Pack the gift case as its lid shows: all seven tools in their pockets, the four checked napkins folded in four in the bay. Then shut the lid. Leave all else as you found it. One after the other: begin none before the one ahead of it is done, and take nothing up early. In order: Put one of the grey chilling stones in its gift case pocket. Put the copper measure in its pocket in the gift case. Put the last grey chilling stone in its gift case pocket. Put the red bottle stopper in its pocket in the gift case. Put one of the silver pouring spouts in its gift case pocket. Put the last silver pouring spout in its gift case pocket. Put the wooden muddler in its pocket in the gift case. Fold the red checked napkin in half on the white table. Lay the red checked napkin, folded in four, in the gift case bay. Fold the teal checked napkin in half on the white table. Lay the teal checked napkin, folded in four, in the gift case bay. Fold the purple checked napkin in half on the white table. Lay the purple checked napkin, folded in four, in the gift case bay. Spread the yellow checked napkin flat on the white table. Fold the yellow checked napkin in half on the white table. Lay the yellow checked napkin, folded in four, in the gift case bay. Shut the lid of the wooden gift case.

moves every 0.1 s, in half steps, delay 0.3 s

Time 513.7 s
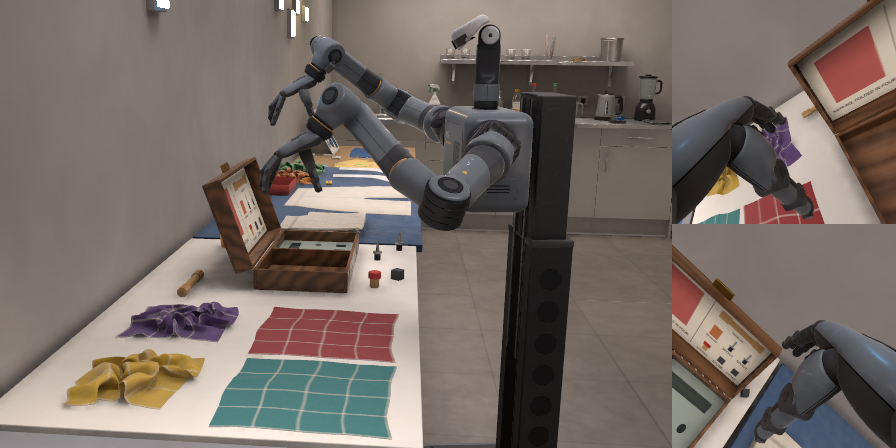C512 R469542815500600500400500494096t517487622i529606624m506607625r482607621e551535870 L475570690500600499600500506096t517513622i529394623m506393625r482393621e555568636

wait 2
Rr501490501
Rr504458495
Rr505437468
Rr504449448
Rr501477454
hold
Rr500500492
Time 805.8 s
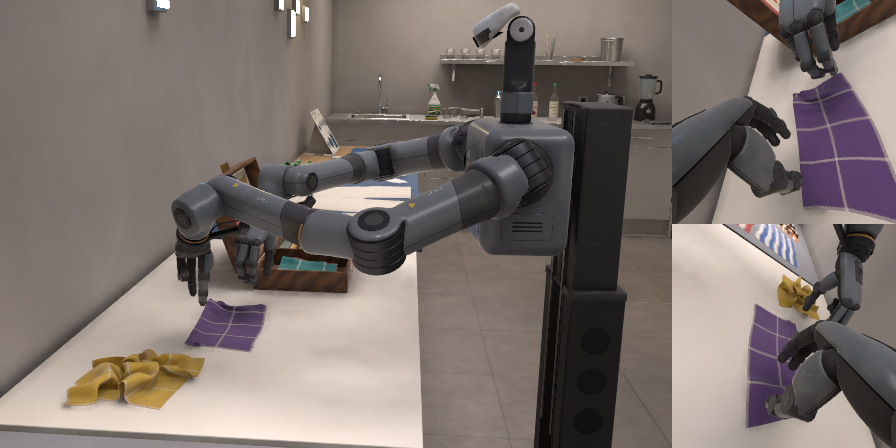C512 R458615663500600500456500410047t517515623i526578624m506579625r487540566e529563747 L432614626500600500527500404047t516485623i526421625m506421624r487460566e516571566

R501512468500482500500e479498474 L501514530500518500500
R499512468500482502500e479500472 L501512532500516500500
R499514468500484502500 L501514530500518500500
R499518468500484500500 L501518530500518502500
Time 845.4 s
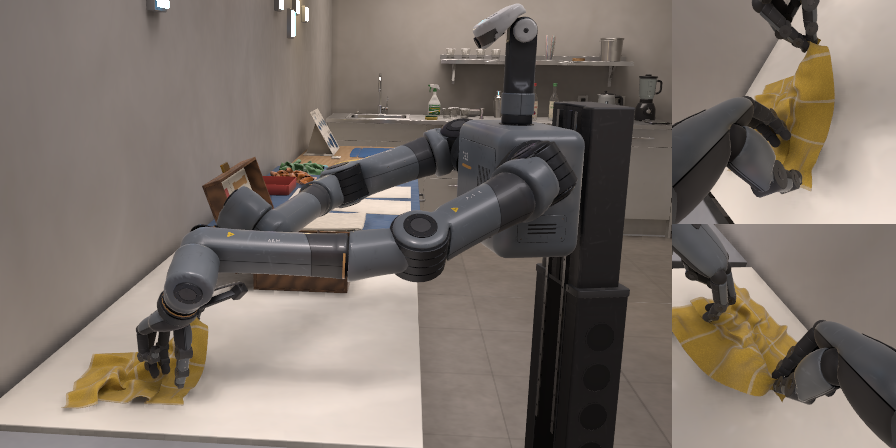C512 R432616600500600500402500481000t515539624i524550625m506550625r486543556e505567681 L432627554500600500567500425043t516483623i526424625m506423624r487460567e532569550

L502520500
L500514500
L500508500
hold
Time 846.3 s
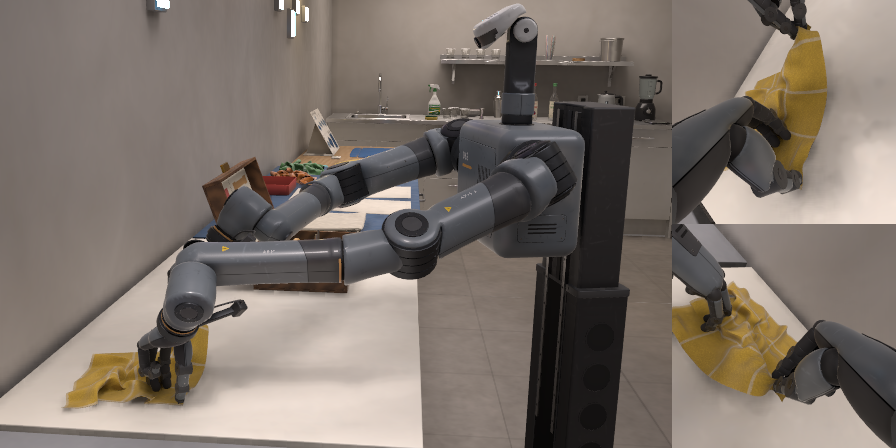C512 R432616600500600500402500481000t515539624i524550625m506550625r486543556e505567681 L432632554500600500565500424043t516483623i526424625m506423624r487460567e530569553

Lt500496500i500505500m500504500
Li500505500m500504500
Lt500496500i500505500m500504501
Lt501496500i500505500m500504501
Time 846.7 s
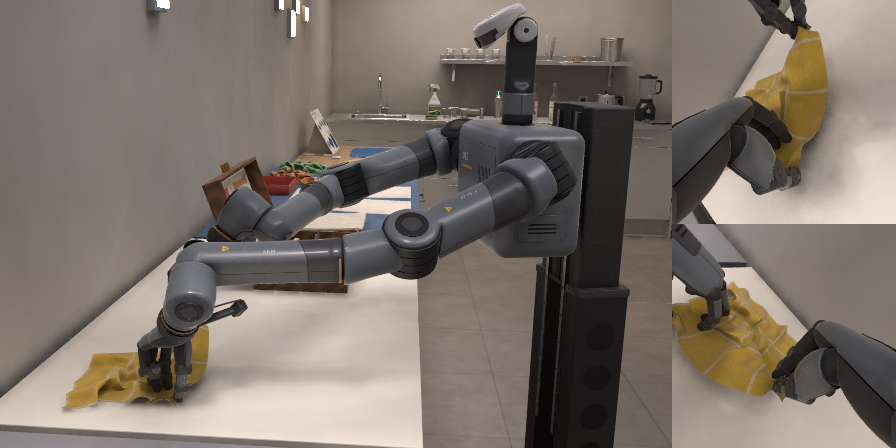C512 R432616600500600500402500481000t515539624i524550625m506550625r486543556e505567681 L432632554500600500565500424033t516479623i526430625m506428624r487460567e530569553

Lt501495500i500505500m500504500
Lt500495500i499505500m500505500
Lt500495500i499505500m500505500
Lt500495500i499506500m500505500
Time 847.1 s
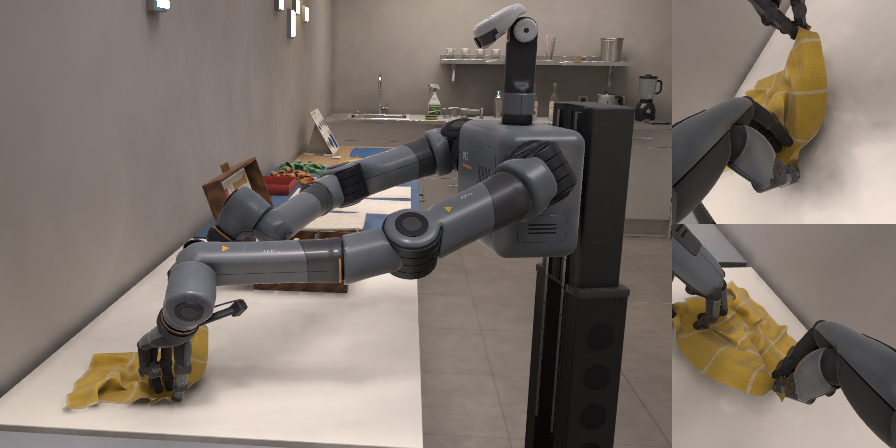C512 R432616600500600500402500481000t515539624i524550625m506550625r486543556e505567681 L432632554500600500565500424023t517475624i525436625m506434625r487460567e530569553

Lt500495500i499506500m500505500
Lt500495500i499506500m500505500
Lt500494500i499506500m500505500
Lt500494500i499507499m500505500
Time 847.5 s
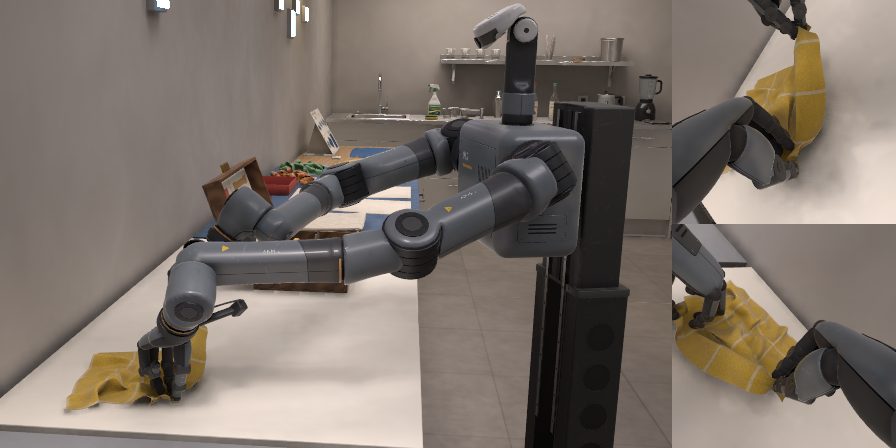C512 R432616600500600500402500481000t515539624i524550625m506550625r486543556e505567681 L432632554500600500565500424013t517470624i524443625m506440624r487460567e530569553

Lt500494500i499507499m500505500
Lt500494500m500505500
Lt500493499m500505500
Lt500497499i500502499m500505500
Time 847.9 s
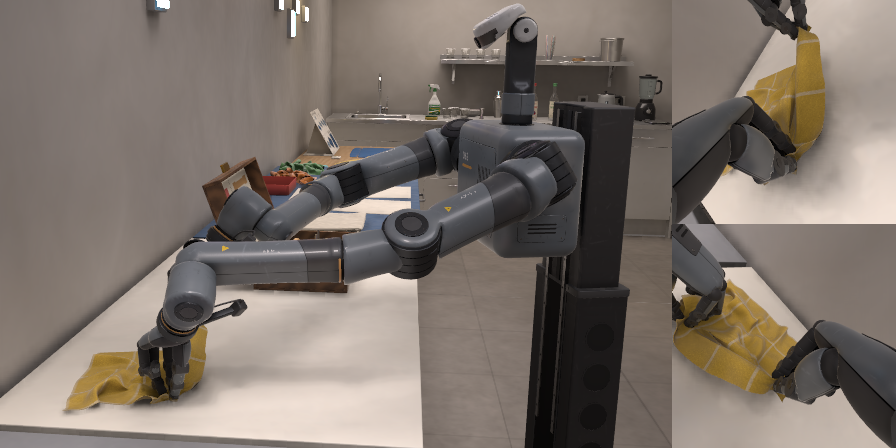C512 R432616600500600500402500481000t515539624i524550625m506550625r486543556e505567681 L432632554500600500565500424001t517465624i524449625m506445625r487460567e530569553

R498502500 Lt501491497i500506498m500502499
Lt502481493i499511496m500506496r500500497
Lt503471489i499515494m500509494
Lt504469487i499516493m500510494r500500497
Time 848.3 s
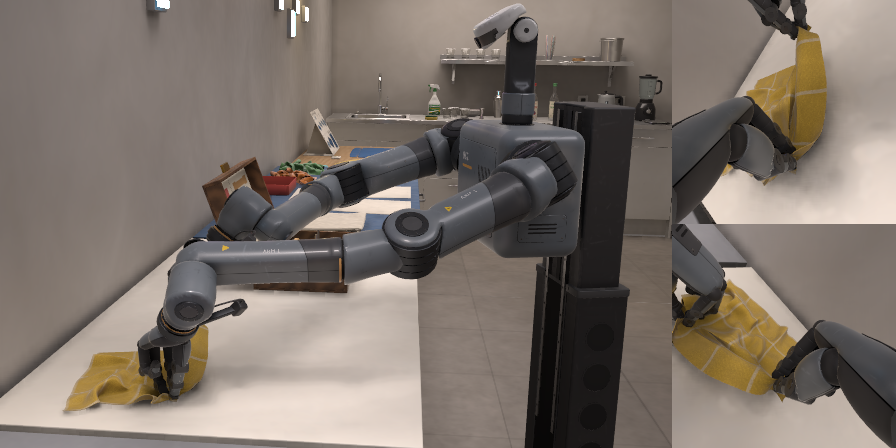C512 R432616600500600500402500481000t515539624i524550625m506550625r486543556e505567681 L432632554500600500565500424000t516464625i524450625m506451625r487460567e530569553

Lr500500497
Lr500500497
Lr500500497
Lm500507496r500500497
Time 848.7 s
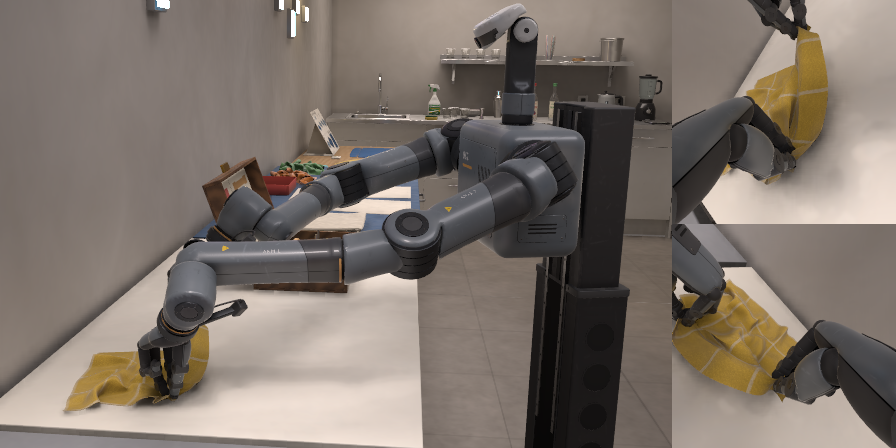C512 R432616600500600500402500481000t515539624i524550625m506550625r486543556e505567681 L432632554500600500565500424000t517462624i524450625m506454622r487460564e530569553

hold
L500502500r500499497
L500494500
R500500500 L500482500
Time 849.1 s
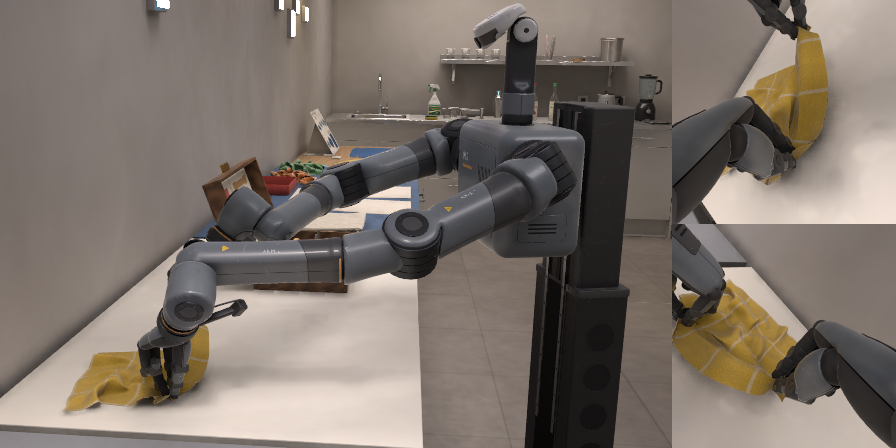C512 R432616600500600500402500481000t515539624i524550625m506550625r486543556e505567681 L432632554500600500565500424000t517462624i524450625m506454622r487460559e530569553

L502470500500496500500r500499499
L506464499500492500500
L508466497500488500500r500499499
L510472497500486500500e527502463
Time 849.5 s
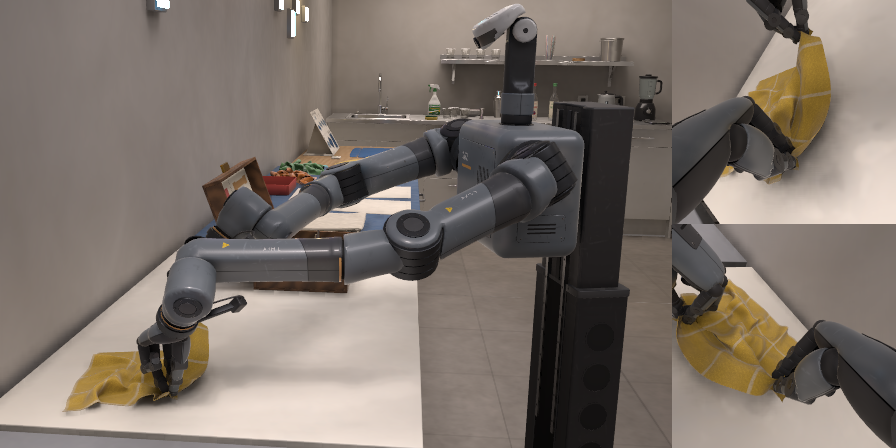C512 R432616600500600500402500481000t515539624i524550625m506550625r486543556e505567682 L432629554500600500566500425000t517462624i524450625m506454622r487458557e532570551

L510476499500486500500e527500465
L510478499502486500500
L510478499502486500500
L510478499500484500500
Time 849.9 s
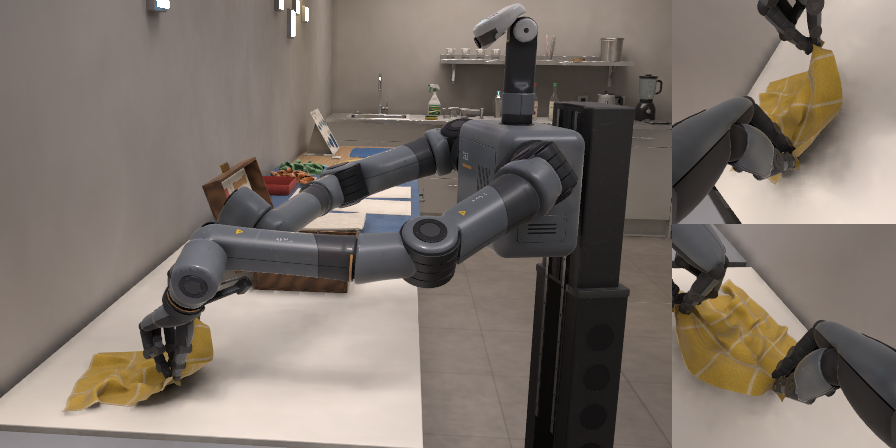C512 R432616600500600500402500481000t515539624i524550625m506550625r486543556e505567682 L434623553500600499572500431000t516462624i524450625m506454622r486457556e536570545

L508476497500484500500
L510478497500486500500
L508480499500486500500
L508482499500488500500
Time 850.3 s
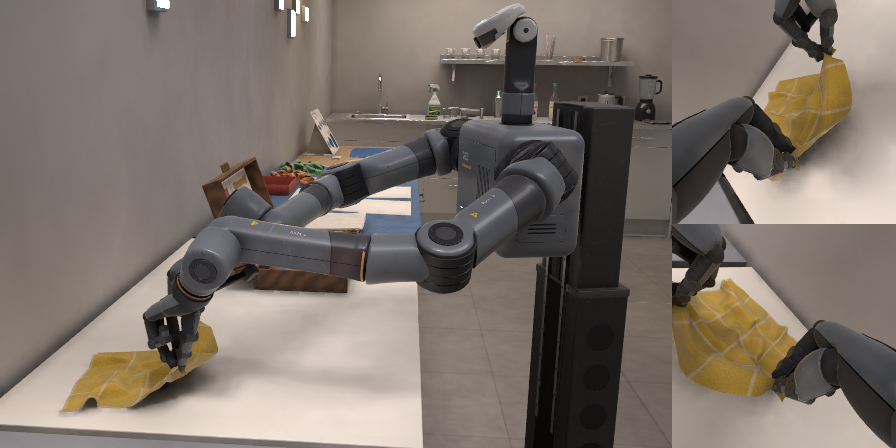C512 R432616600500600500402500481000t515539624i524550625m506550625r486543556e505567682 L436618553500600500581500441000t516462624i524450625m506454622r486457556e543571538

L506486501502490500500
L504490500500494500500
L502494500500496500500
hold
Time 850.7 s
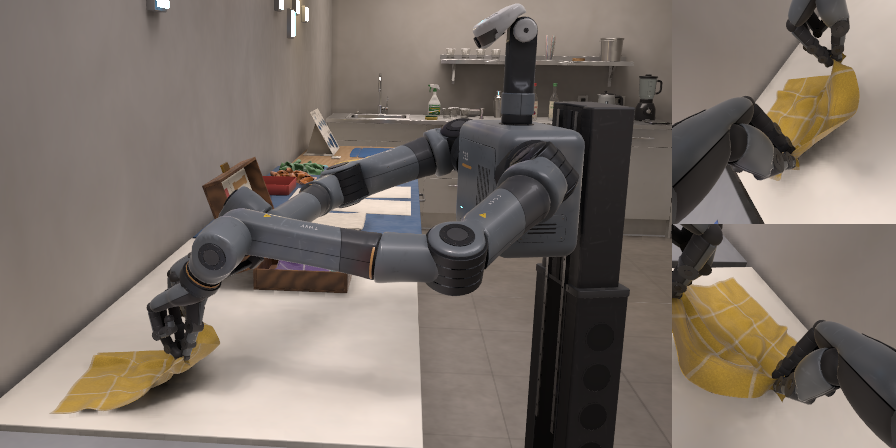C512 R432616600500600500402500481000t515539624i524550625m506550625r486543556e505567682 L437614552500600500586500448000t516462624i524450625m506454622r486457556e546570535

hold
hold
hold
hold
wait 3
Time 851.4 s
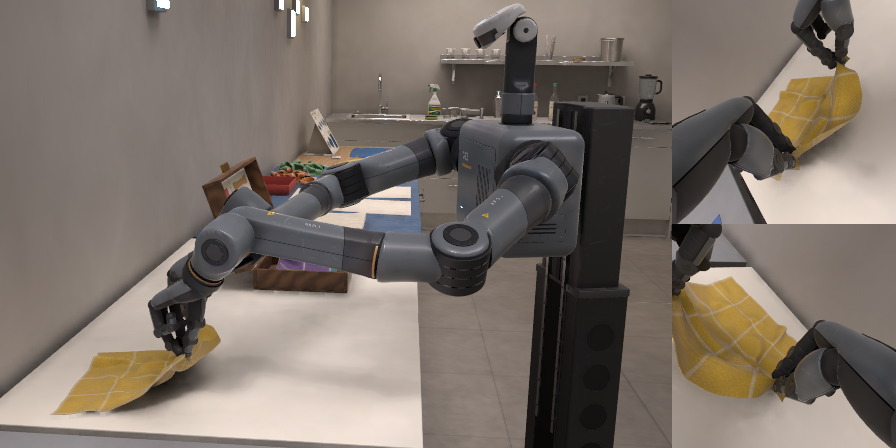C512 R432616600500600500402500481000t515539624i524550625m506550625r486543556e505567682 L437613552500600500586500450000t516462624i524450625m506454622r486457556e546570535

R510494503500502500500 L508494497500498500500
R523490508500504500500e496498520 L519490492500496500500
R533484513500506500500e495498531 L529484489500494500500
R542480514500506500500 L535480487500492500500
R544478516500506500500 L539484486500492500500
R546482516500506500500 L541490488500492500500
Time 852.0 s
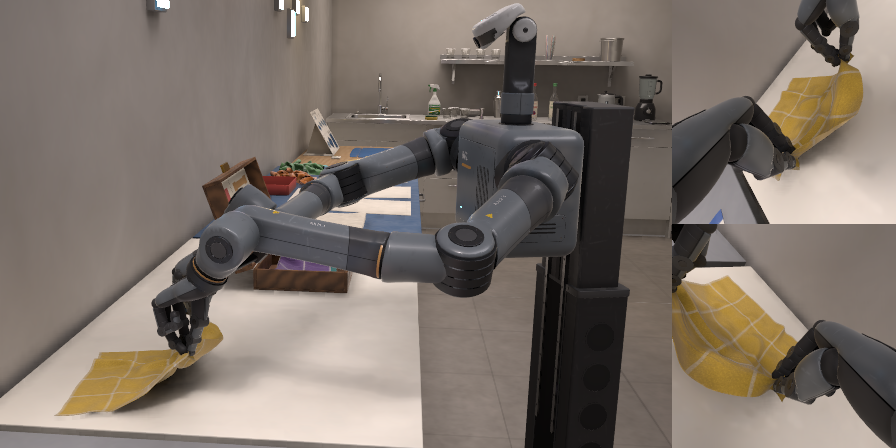C512 R436614601500600500401500483000t515539624i524550625m506550625r486543556e504567685 L441612551500600500588500452000t517462624i524450625m506454622r486457556e550570532

R547492511500506498500 L541500492500494498500
R547500509500504498500 L542510496500496498500
R547510508500504500500 L540516496500496500500e540498480
R547518504 L540520496e542494480
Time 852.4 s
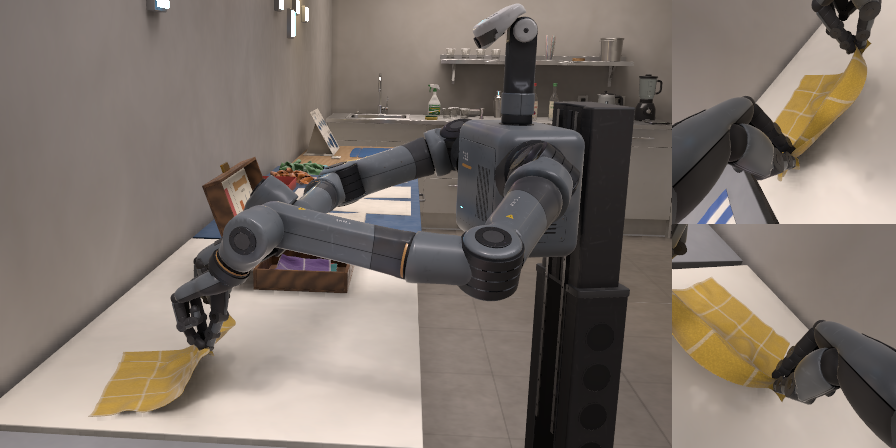C512 R446610604500600500401500488000t515539624i524550625m506550625r486543556e504569692 L449609548500600500590500457000t516462624i524450625m506455622r486457556e559570526

R546524502502502498500 L540522498500498498500
R546522502500502498500e505512510 L538522500
R547522504 L538520498500498500500
R545522504500502500500 L540522500
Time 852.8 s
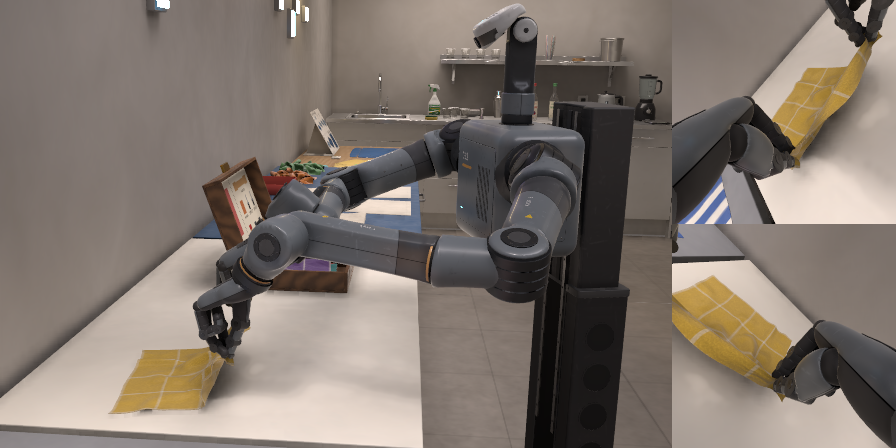C512 R455613605499600500401499490000t515539624i524550625m506550625r486543556e505571695 L457613548499600500591500459000t515460624i524449625m506456621r486457556e566569523

R544524502 L540522500
R544526500 L538524498
R540526500 L532522499
R534524501 L528520499
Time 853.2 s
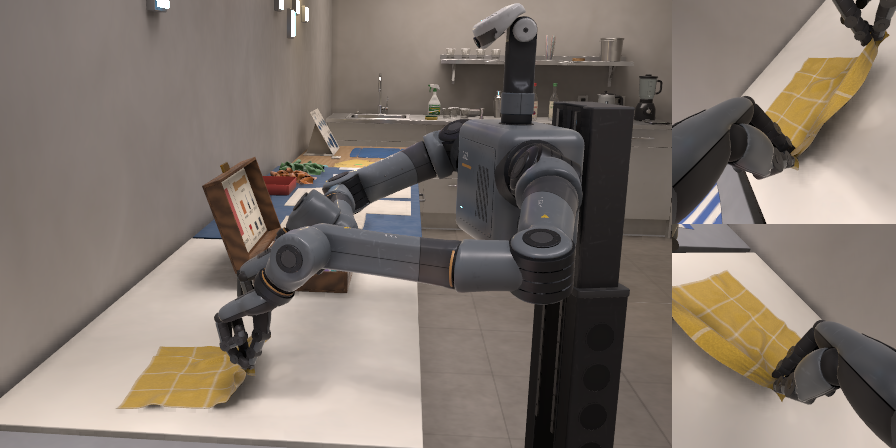C512 R464618606500600500400500491000t515539624i524550625m506550625r486543556e506575697 L465617548499600500592500460000t516460624i524449625m506456621r486457556e574569520

R526516501 L522516502
R518512502 L516512500
R510506501 L510506499
hold
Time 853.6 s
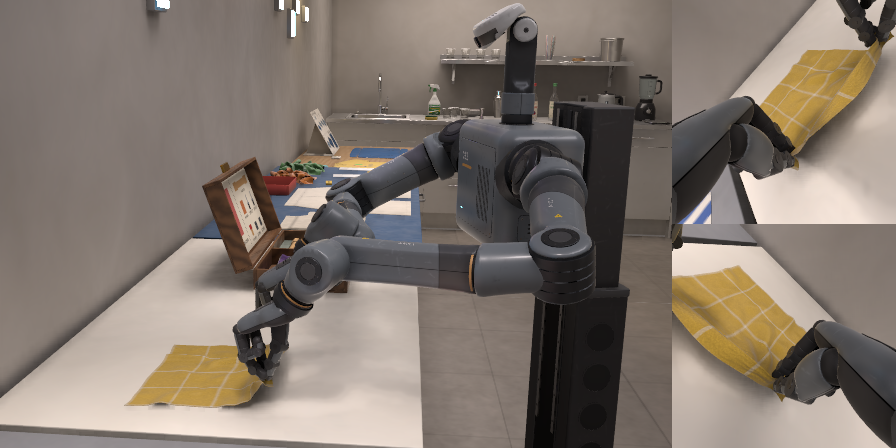C512 R472623605500600500400500491000t515539624i524550625m506550625r486543556e508579698 L472622548500600500592500460000t516460624i524449625m506456621r486457556e581568518

hold
hold
R508508501500502498500e498498500 L504506502
R516514500500504500500 L512514501
R520518500500504500500 L516518500
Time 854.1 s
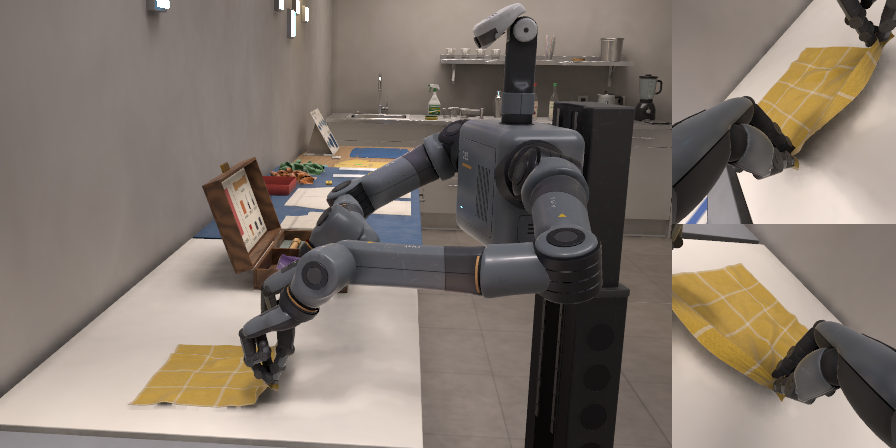C512 R474625606500600500400500491000t515539624i524550625m506550625r486543556e509580698 L474623548500600500592500460000t516460624i524449625m506456621r486457556e583568518

R522518498 L516518500
R520518500500502500500 L514520501
R518516500500504500500 L512518501
R510512501 L508510501
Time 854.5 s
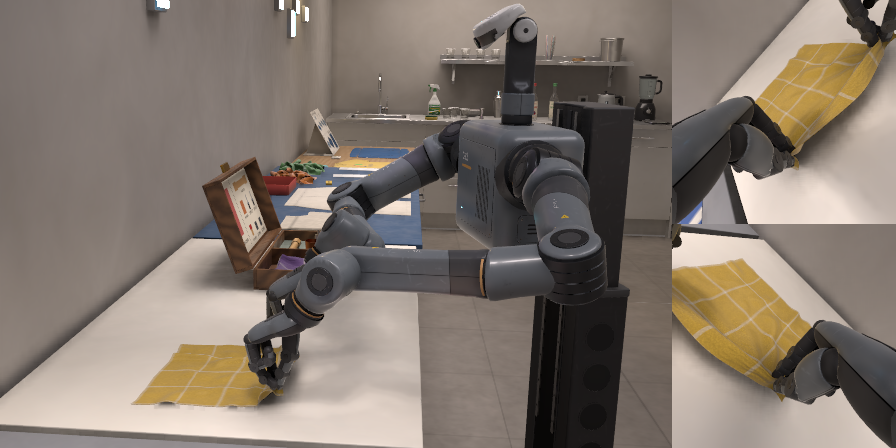C512 R478628605500600500400500493000t515539624i524550625m506550625r486543556e510582698 L476627548500600499592500460000t516460624i524449625m506456621r486457556e585568518

hold
hold
L500500500
Rt505527488 Lt504474489i499517493m500504497
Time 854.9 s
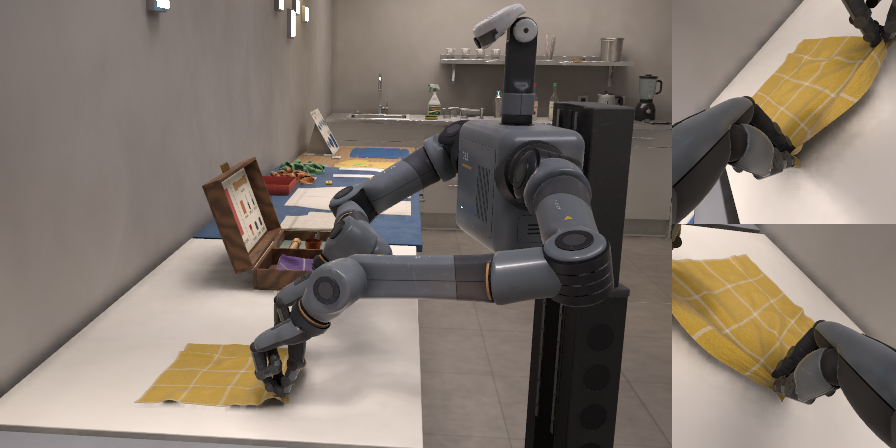C512 R480631606500600500400500495000t515539624i524550625m506550625r486543556e511583697 L478629548500600499592500460000t516460624i524449625m506456621r486457556e587568518

Rt504518493i499493497m500496496r500499502 Lt503483493i499508497m500498500r500501502
Rt502500498i501508500m500509499r500499505 Lt502501498i501494499m500485502r500501505
Rt501487500i502516501m500516500r500496507 L500500500t501515500i501486499m500479503r500500507
Rt501484500i502517500m500518500r500498507 Lt501518501i502483500m500482503r500500507
Ri501514499m500513501r500500506 Lt500516501i501485500m500487502r500501505
Rt500494500i501506499m500505500 Lt500506500i501493500r500502504
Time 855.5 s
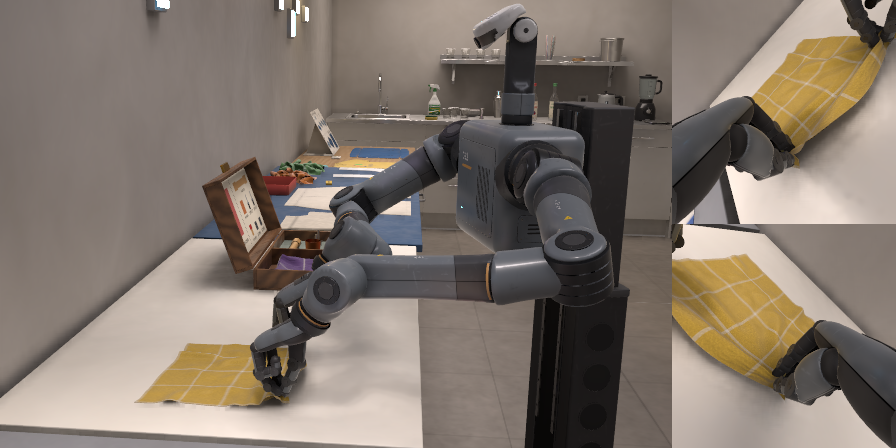C512 R480631606500600500400500495003t517537623i524557625m506557624r487541561e511583697 L478629548500600499592500460002t517462622i524444625m506444623r487458561e587568518

Rt500499500 Lt500501500i500499500r500501502
Lt500499500i500501500
Ri500499500
hold
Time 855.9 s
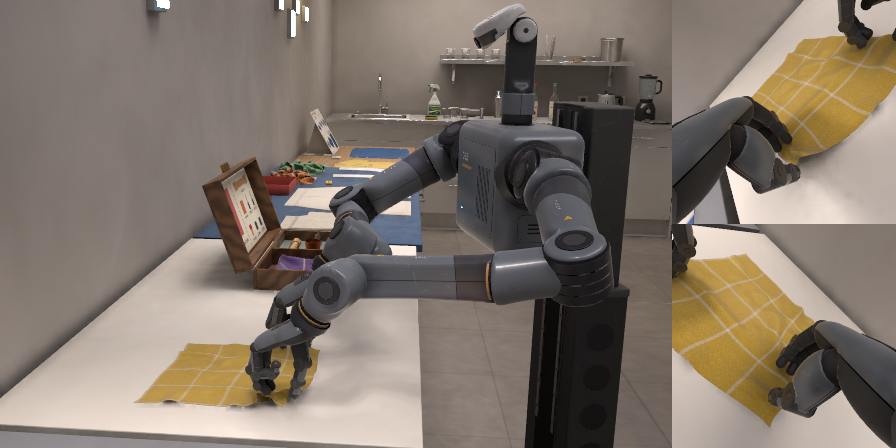C512 R480630606500600500400500495029t517524623i526570624m506569624r487541567e511583697 L478629548500600500592500460029t517476624i526431625m506431625r487460567e587568518

hold
R502488500t500499500i500501500m500501500 L502486500t500501500i500499500m500498500
R502474500t500496500i500504500m500503500 L502472500500498500500t500502500i500497500m500497500
R502460502m500504500 L498458500t500504500i500496500m500496500
R496454502 L492452501500496498500t500502500i500498500m500498500
R478460504500504500500t500497500i500503500m500503500 L474460503500488500500t500504500i500496500m500497500
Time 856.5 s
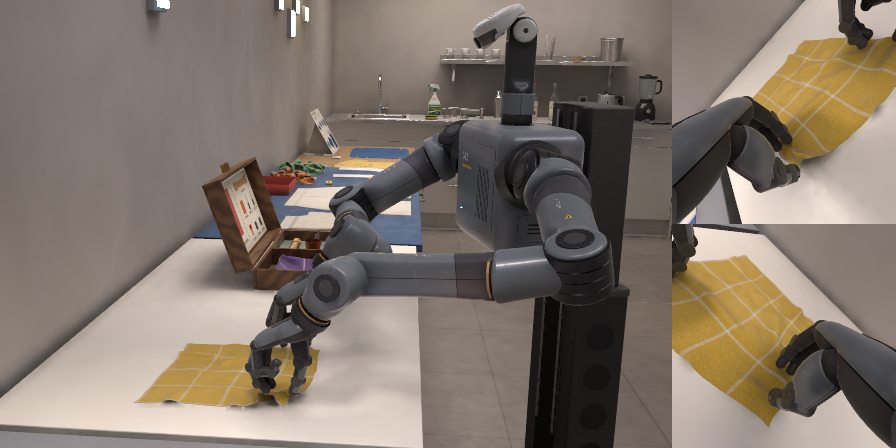C512 R480629605500600500400500495029t517524623i526569624m506570624r487541567e510583697 L478627548500600500592500460029t517476624i526431625m506430625r487460567e587568518

R460474506500508500500t500497500i500503500m500503500e490480497 L456476504500482500500t500502500i500498500
R448486505500508500500t500496500i500504500m500503500 L448488505500480500500t500504500i500496500m500496500
R446492505500508500500 L444492505500480500500t500503500
R448500507500508500500 L444500507500482500500
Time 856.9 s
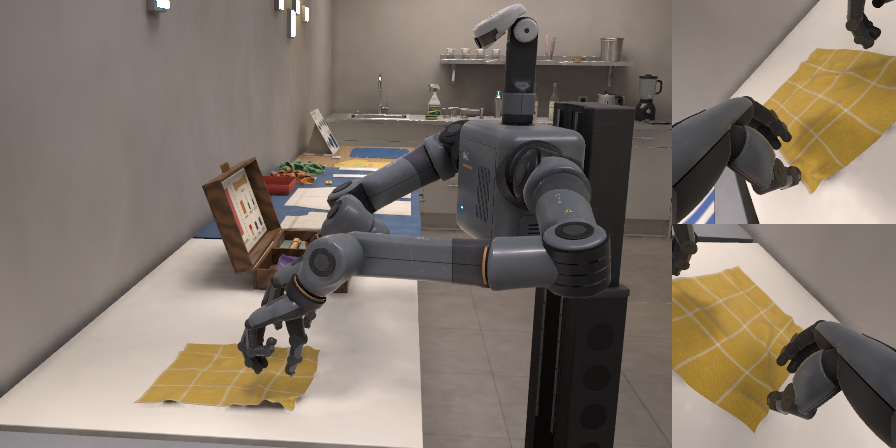C512 R478620606500600500400500497037t516520623i526574624m506574624r487541567e509581697 L475619548500600500594500466037t517480624i526426625m506426625r487460567e585565517

R450504507500508502500m500501500 L444506507500482500500
R452508507500506502500 L448510505500484500500
R458510504500504500500 L454512504500486502500
R468510503500504500500 L464510503498488502500
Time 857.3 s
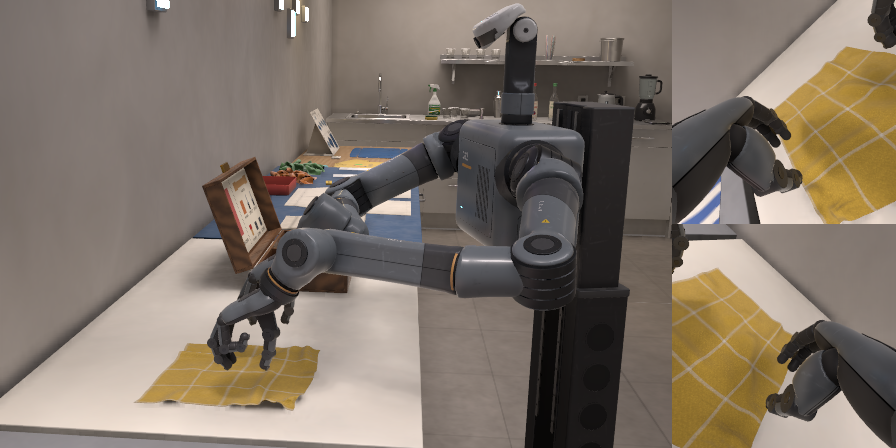C512 R465619608500600500400500504043t516517623i526577624m506577624r487541567e507578695 L461618550501600500598499482043t517483624i526423625m506423625r487460567e572572522

R478506502 L474506503498492502500
R488502501
L498500502500498500500
hold
